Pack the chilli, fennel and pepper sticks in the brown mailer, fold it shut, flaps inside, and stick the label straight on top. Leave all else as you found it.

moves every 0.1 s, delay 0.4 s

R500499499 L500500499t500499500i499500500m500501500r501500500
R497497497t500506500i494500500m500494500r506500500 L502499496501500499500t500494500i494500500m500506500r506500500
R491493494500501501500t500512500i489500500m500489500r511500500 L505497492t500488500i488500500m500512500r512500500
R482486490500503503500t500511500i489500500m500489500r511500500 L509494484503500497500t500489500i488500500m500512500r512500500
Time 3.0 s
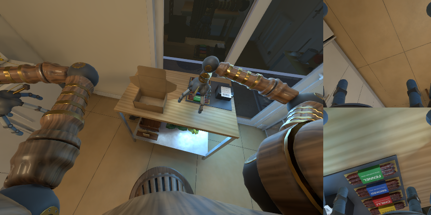C555 R559656379494600504479495598195t500390679i609500679m500609679r391500679e647591314 L315636331495599511600504507195t500610679i610500679m500390679r390500679e420577340

R473479485501505504500t500508500i489500500m500489500r511500500 L514492476505500495500t500492500i489500500m500511500r511500500e497483501
R467475481501505505500t500505500i489500500m500489500r511500500 L518490469506499493500t500495500i489500500m500511500r511500500e495468501
R464473480500505505500t500505500i489500500m500489500r511500500 L521489466507499492500t500495500i489500500m500511500r511500500
R463473479500506505500t500506500i489500500m500489500r511500500 L522488465507500492500t500494500i489500500m500511500r511500500e488448496
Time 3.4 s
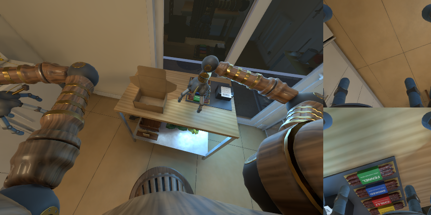C555 R556654377493600504481495598181t500400679i600500679m500600679r399500679e646591314 L317635329497599512600503507181t500600679i600500679m500400679r400500679e420577340

R463474480500506506500t500507500i489500500m500489500r511500500e487497517 L523490464507500492500t500492500i489500500m500511500r511500500e484437493
R464472480500506506500t500508500i489500500m500489500r511500500e486494517 L524487464507500491500t500492500i489500500m500511500r511500500e482452490
R463472480500505506500t500508500i489500500m500489500r511500500e484495518 L523488464506500491500t500491500i488500500m500512500r511500500e480460488
R463473480500505506500t500509500i489500500m500489500r511500500 L522489464506500492500t500491500i488500500m500512500r512500500e478461485
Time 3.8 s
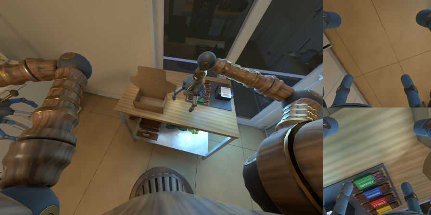C555 R542644370486599505490493599160t500408679i587500679m500587679r413500679e643591318 L325632316506597522599492508159t500592679i586500679m500414679r414500679e417567341

R463473480500506506500t500509500i488500500m500488500r512500500 L523488464506500492500t500491500i488500500m500512500r512500500e476472485
R462475484500506506500t500509500i488500500m500488500r512500500 L523489464506500491500t500491500i488500500m500512500r512500500e475484487
R460477490500506507500t500509500i490500500m500489500r511500500 L523489465506500491500t500491500i488500500m500512500r512500500e473488486
R458480496499507508500t500511500i495500500m500495500r505500500 L523489464506500491500t500489500i488500500m500512500r512500500e471490484
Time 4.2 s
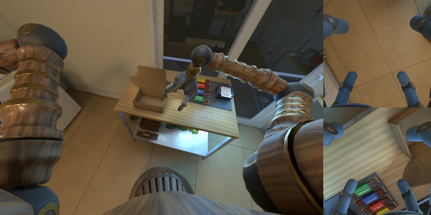C555 R525631361479597508499492600136t500418679i573500679m500573679r426500679e637589325 L336626302517593533598480506134t500581679i572500679m500428679r427500679e409544336

R456482501499508508500t500512500i496500500m500497500r503500500 L523488464507500491500t500488500i487500500m500513500r513500500e469491482
R455483504499508509500t500501499i497500499m500497499r503500499 L523489464507500491500t500488500i487500500m500513500r513500500e469493482
R455483504499507509500t500507498i486500497m500486497r514500497 L523489464506500491500t500487500i487500500m500513500r513500500e468493479
R457484504499507509500t500504500i499500500m500499500r501500500 L523489465506501491500t500487500i487500500m500513500r513500500e469493478
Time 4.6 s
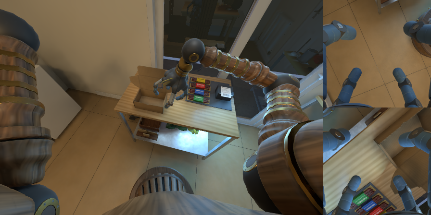C554 R507621355471595510510493599110t500430679i560500679m500560679r440500679e628586335 L347621287527586543595469504108t500569679i558500679m500442679r442500679e398534330

R459485504500508509500i503500501 L521490468506501492500t500487500i494500500m500506500r506500500e472494479
R467488503500506508500t500502501 L516492475504500494500t500487500i494500500m500506500r506500500
R478491502500504505500t500501500i503500500m500503500r497500500 L512494483503500496500t500494499i498500499m500502499r502500499
R490495502500502503500 L508496490501501497500t500493497i486500495m500514495r515500495
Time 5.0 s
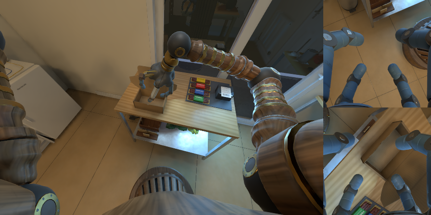C555 R487613357461591512523497597093t500439678i552500678m500552678r448500678e614584344 L358616272536577552590457500076t500553679i542500679m500458679r457500679e384529321

Lt500497500i499500500m500501500r502500500
Lt500496499i496500498m500504498r504500498
L501500499500500500500t500490496i488500494m500512494r512500494
Lt500499500i504500501m500496501r496500501
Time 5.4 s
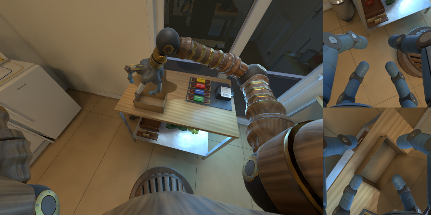C554 R473608359454588515531500595095t500442679i557500679m500557679r443500679e603584350 L364613263542571557587451497055t500539679i535500679m500465679r464500679e374527312

Lt500499500i499500500m500501500r501500500
L501499498t500504503i510500504m500490504r490500504
R502499498 L502498498
L502498498
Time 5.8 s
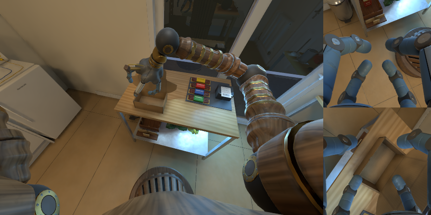C554 R473608359453587515531501595096t500442679i558500679m500558679r442500679e602585350 L364613263543571556587450497036t500531676i525500674m500476674r476500674e373527312

Li502500501m500498501
hold
hold
B501500499
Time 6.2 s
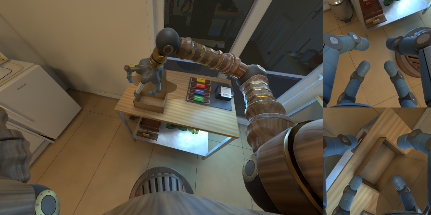C554 R473608359453587515531500595096t500442679i558500679m500558679r442500679e603585350 L365613262543571556587450497049t500535679i533500678m500467678r467500678e373527311

B504501492
B510502480
B517503467
B524504456
B530505446
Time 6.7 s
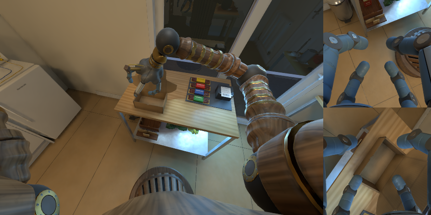C554 R473608359453587515531500595096t500442679i558500679m500558679r442500679e602585350 L365613262543571556587450497050t500535679i535500679m500465679r466500678e373527311

B534505438
B536505432
B538505427
B539505425
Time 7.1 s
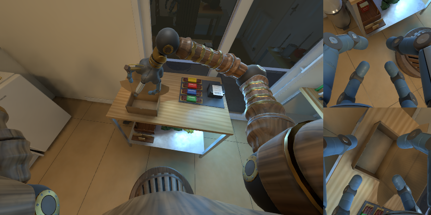C554 R473608360454587515531500595096t500442679i558500679m500558679r442500679e601585351 L365613263543571556587450497050t500535679i535500679m500465679r466500678e372527308

L502499498 B539505427
B537505431
R501499498 B533505436
B529505444
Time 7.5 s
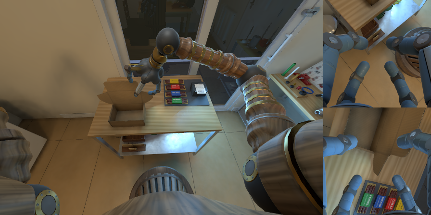C554 R473608359453587515531500595096t500442679i558500679m500558679r442500679e600585351 L365613263543571556586450497050t500535679i535500679m500465679r466500678e372527306

B524504454
B518503465
B512502477
B505501490
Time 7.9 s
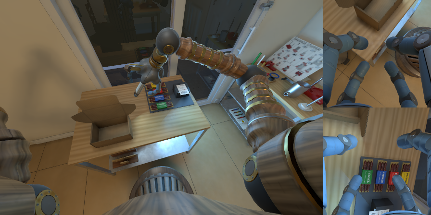C555 R473608358453587514531501595096t500442679i558500679m500558679r442500679e601585350 L365613262543571556586450497050t500535679i535500679m500465679r466500678e372527306

hold
hold
hold
hold
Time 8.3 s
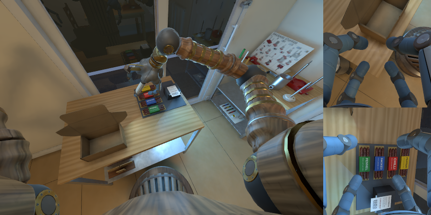C555 R473608358453587515531501595096t500442679i558500679m500558679r442500679e602585349 L365613262543571556587450497050t500535679i535500679m500465679r466500678e372527309

hold
hold
hold
hold
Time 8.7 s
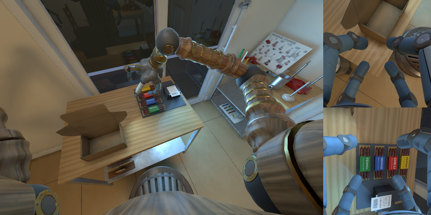C554 R473608359453587515531500595096t500442679i558500679m500558679r442500679e603585351 L365613262543571556587450497050t500535679i535500679m500465679r466500678e373527312

R503507501499500498500
R504517504499501496500
R506530508498502494500
R509540511496502491500e496509500
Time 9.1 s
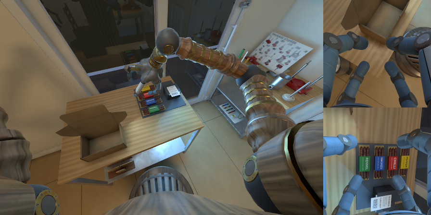C555 R473608359453587515531501595096t500442679i558500679m500558679r442500679e603585350 L365613262543571556587450497050t500535679i535500679m500465679r466500678e373527311

R510546512496502489500e493505502
R509548512496502489500e491508502
R509548512496503489500e489511502
R510548512496503489500e486508503
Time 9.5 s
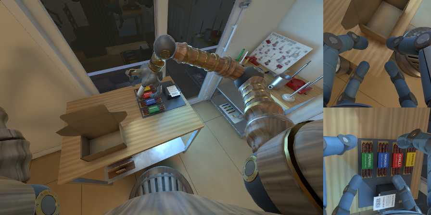C554 R475618362460591513533501595096t500442679i558500679m500558679r442500679e602587350 L365613262543571556587450497050t500535679i535500679m500465679r466500678e373527311

R510548513497502489500e486509503
R509548513497502489500e483511503
R509547512497503489500e482511503
R509544512497503490500e481509503
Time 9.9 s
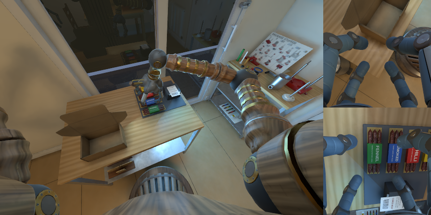C554 R479640367477597507536502593096t500442679i558500679m500558679r442500679e598591350 L365613262543571556587450497050t500535679i535500679m500465679r466500678e373527311

R507532509498502493500e485508502
R505520505499501495500e489504502
R503509501 L502499499
hold
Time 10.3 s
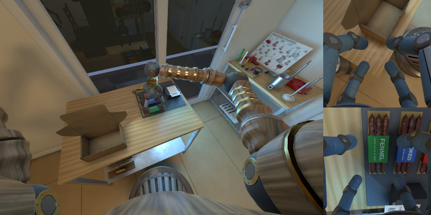C555 R484662373494600502540501592096t500442679i558500679m500558679r442500679e592595351 L365613262543571556587450497050t500535679i535500679m500465679r466500678e373527311

hold
hold
R500506499i501500500m500501500r499500500
R500513499
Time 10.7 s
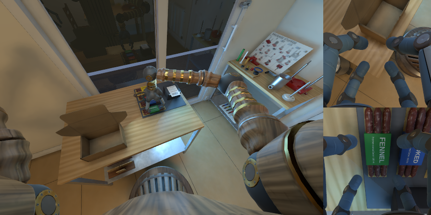C555 R485670375500600500541500591096t500442679i558500679m500558679r442500679e587597352 L365613262543571556587450497050t500535679i535500679m500465679r466500678e373527311

R500518499
R500520499500500500500
R501518499
R501514499e498505499
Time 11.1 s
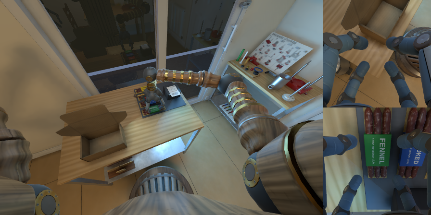C554 R485672375500600500541500591096t500442679i558500679m500558679r442500679e587598352 L365613262543571556587450497050t500535679i535500679m500465679r466500678e373527311

R501510499
R501507499
R501504499
hold
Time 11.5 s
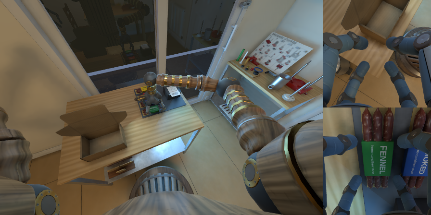C555 R485680375500600500541500591097t500442679i558500679m500558679r442500679e586603351 L365613262543571556587450497050t500535679i535500679m500465679r466500678e373527311

hold
hold
Rt500505500i495500500m500495500r505500500
hold
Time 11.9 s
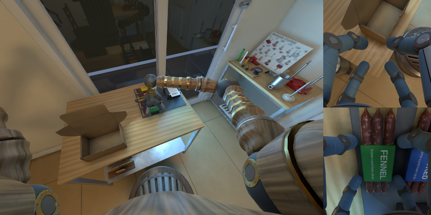C555 R485683375500600500541500591097t500442679i558500679m500558679r442500679e586604350 L365613262543571556587450497050t500535679i535500679m500465679r466500678e373527311

Rt500505500i495500500m500495500r505500500
Rt500505500i495500500m500495500r505500500
Rt500505500i495500500m500495500r505500500
Rt500501500i500499500m500495500r505500500
Rt500502499i497499499m500497499r503500499
Rt500506498i491499498m499492498r507501498
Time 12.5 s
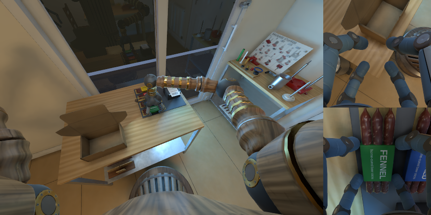C555 R485683375500600500541500591085t500448679i553500679m500553679r447500679e586604350 L365613262543571556587450497050t500535679i535500679m500465679r466500678e373527311

Rt500510497i485500496m499488496r512501496
Rm499488496
R501496499i487498497r512502497
R501491499i489496497m497490497
R500482498501500501500i489495497r510503497
R498471496503499502500r510504497
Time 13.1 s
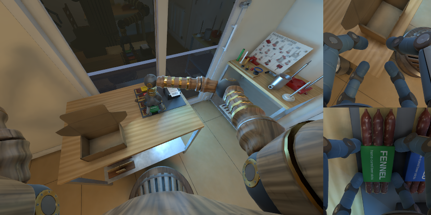C555 R485683375500600500541500591077t500452678i550502678m501549678r451499678e586604350 L365613262543571556587450497050t500535679i535500679m500465679r466500678e373527311

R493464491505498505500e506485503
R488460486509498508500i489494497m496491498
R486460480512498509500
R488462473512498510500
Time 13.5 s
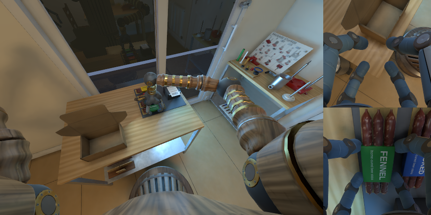C555 R485678375499600502541499591077t500452678i549502678m502548678r452498678e587602350 L365613262543571556587450497050t500535679i535500679m500465679r466500678e373527311

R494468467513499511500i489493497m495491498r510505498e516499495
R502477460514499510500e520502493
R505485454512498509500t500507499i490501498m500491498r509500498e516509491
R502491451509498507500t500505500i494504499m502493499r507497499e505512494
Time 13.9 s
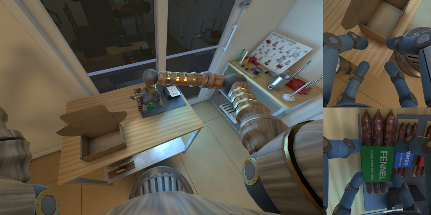C554 R478659367485597518539489592077t500452678i549502678m502548678r452498678e593597351 L365613262543571556586450497050t500535679i535500679m500465679r466500678e373527311

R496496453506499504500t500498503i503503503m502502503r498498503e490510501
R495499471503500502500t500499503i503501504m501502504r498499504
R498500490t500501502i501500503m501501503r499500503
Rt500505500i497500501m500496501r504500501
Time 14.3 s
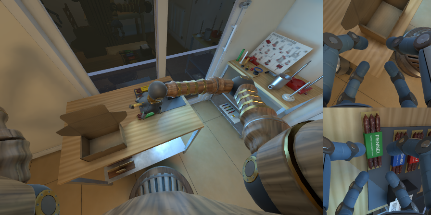C554 R478651351472590534539478589058t500461676i537498675m499538676r463501676e599599348 L365613262543571556587450497050t500535679i535500679m500465679r466500678e373527312

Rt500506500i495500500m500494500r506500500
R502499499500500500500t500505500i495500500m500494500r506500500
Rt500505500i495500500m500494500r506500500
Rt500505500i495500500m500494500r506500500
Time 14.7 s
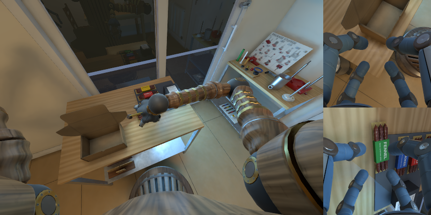C554 R477651341470587538540475588058t500461679i539500679m500539679r462500679e596602348 L365613263543571556586450497050t500535679i535500679m500465679r466500678e373527312

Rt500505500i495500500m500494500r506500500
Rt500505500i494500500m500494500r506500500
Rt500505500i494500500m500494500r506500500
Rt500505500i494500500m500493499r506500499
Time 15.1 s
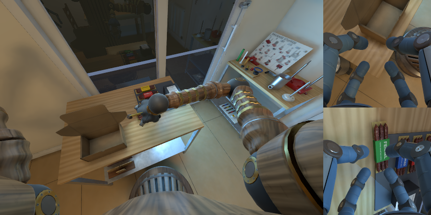C554 R477650341470587538540475588044t500468679i533500679m500531679r469500679e595602348 L365613263543571556587450497050t500535679i535500679m500465679r466500678e373527312

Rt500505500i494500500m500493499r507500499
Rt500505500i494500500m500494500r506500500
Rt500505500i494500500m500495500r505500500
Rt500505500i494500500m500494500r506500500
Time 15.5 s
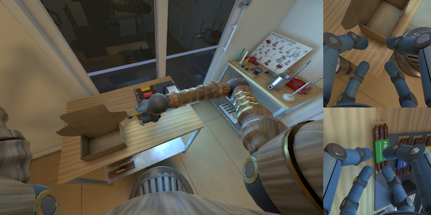C554 R477650341470587538540476588030t500475679i526500679m500524680r476500680e595602348 L365613263543571556587450497050t500535679i535500679m500465679r466500678e373527312

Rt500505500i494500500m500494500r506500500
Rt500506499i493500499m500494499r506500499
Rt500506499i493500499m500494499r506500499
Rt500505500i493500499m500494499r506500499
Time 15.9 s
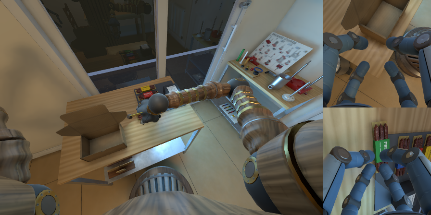C554 R477650341470587538540476588017t500481679i519500680m500517679r483500679e595602348 L365613263543571556587450497050t500535679i535500679m500465679r466500678e373527312

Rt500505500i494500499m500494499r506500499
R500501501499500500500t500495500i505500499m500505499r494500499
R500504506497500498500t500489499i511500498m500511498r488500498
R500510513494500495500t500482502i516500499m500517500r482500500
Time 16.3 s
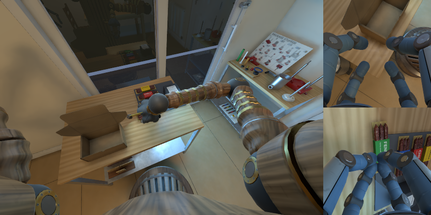C554 R477650341470587538540476588005t500487679i513500680m500512680r488500680e595602348 L365613263543571556587450497050t500535679i535500679m500465679r466500678e373527312

R499516522490499492500t500483499i518500500m500519500r481500500
R498520529488499490500t500484499i519500500m500519500r482500500e488492507
R498522531487499489500t500484499i519500501m500519500r482500500e482492508
R498522531486499489500t500483499i519500500m500519500r482500500e478494508
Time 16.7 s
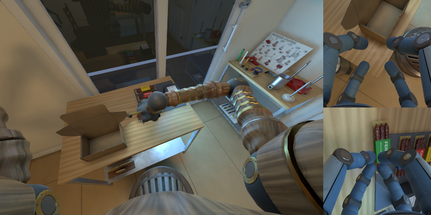C554 R476652343472589535539477589018t500480679i518500678m500518678r482500678e595602349 L365613263543571556587450497050t500535679i535500679m500465679r466500678e373527312

R498521530486499489500t500483500i518500500m500519500r481500500e475496508
R498518525489499491500t500487500i514500500m500514500r486500500e474497507
R499513518492499494500
R500507510496500496500r496500500
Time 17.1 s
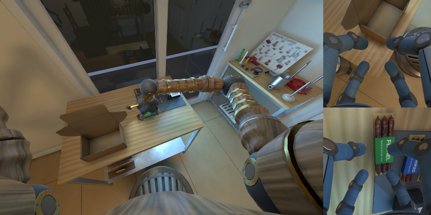C554 R476662355487598517535489593063t500458679i541500679m500541679r459500679e590599351 L365613263543571556587450497050t500535679i535500679m500465679r466500678e373527311

R501503503
hold
hold
hold
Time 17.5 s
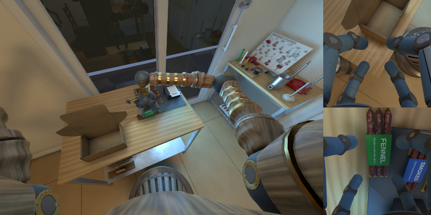C555 R475670365499600500533500594095t500442679i557500679m500557679r443500679e580598353 L365613262543571556587450497050t500535679i535500679m500465679r466500678e373527311

R501506500i501500500m500501500r499500500
R501513500
R501519499
R502520499
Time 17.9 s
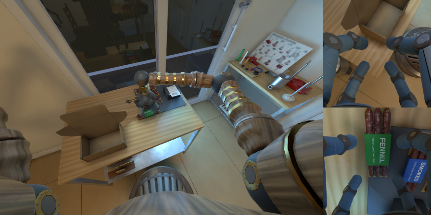C554 R475670365500600500533500594096t500442679i557500679m500557679r442500679e579598354 L365613262543571556587450497050t500535679i535500679m500465679r466500678e373527311

R502518500e499507498
R501514500
R500510499
R501508499
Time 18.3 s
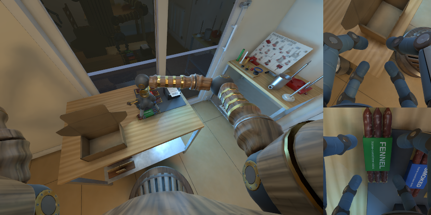C554 R475677365500600500533500594096t500442679i558500679m500558679r442500679e578601353 L365613262543571556587450497050t500535679i535500679m500465679r466500678e373527311

hold
hold
R501499499
hold
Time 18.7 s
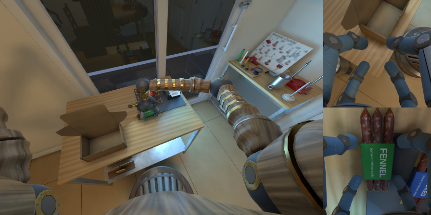C554 R475683365500600500533500594096t500442679i558500679m500558679r441500679e578604352 L365613262543571556587450497050t500535679i535500679m500465679r466500678e373527311

Rt500503500i497500500m500497500r503500500
Rt500505500i495500500m500495500r505500500
Rt500505500i495500500r505500500
Rt500505500i495500500m500495500r505500500
Rt500505500i495500500m500495500r505500500
Rt500502500i495500500m500495500r505500500
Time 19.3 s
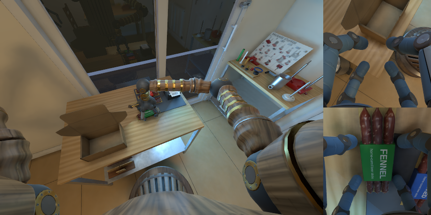C554 R475683366500600500533500594095t500443679i558500679m500558679r442500679e578604352 L365613262543571556587450497050t500535679i535500679m500465679r466500678e373527311

Ri499500500m500499500r501500500
Rt500505498i494499498m499495498r505501498
Rt500508498i489499497m499490497r510501497
Rt500510497i486499496m499486496r514501496
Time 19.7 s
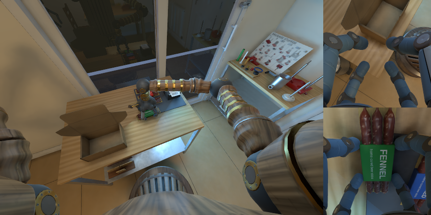C554 R475683366500600500533500594084t500449679i552500679m500552679r448500679e578604352 L365613262543571556587450497050t500535679i535500679m500465679r466500678e373527311

R501498499
R501493499i487497496m498489497r511502497
R501487499r510503497
R501476499501501502500i488495496m497490497r510504497
R502466498503502504500e509486503
R504461494507503506500e517485501
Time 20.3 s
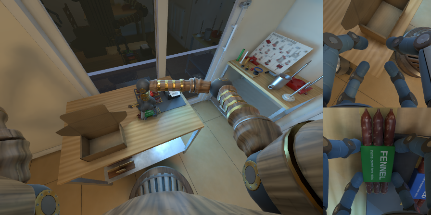C555 R475683365500600500533500594077t500452678i549502678m502548678r452498678e578604352 L365613262543571556587450497050t500535679i535500679m500465679r466500678e373527311

R505459490510504509500e524488498
R507459486512502511500i488494497m496490497r510505497
R510463481513500511500
R511471475514499510500
